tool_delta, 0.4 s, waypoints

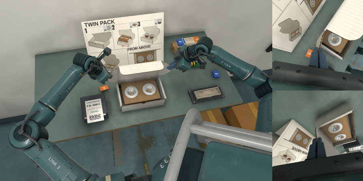R 205 757 559, -45 88 15, -15 9 -98, 2. L -86 756 497, 36 88 32, 56 7 -83, 2. Base. Camera 930, 5 87 48, 100 -5 0

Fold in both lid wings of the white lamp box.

R494537507535495559498 L507537506537504438498 B500500500
